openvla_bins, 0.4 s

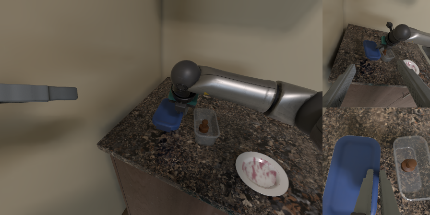R 75 14 587, 8 38 92, 95 24 -19, 11. L -166 -19 248, 56 -6 83, 83 -1 -56, 80. Camera 1395, 0 -79 -61

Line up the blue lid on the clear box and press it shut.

175 117 135 122 94 122 0 128 128 128 128 128 128 255
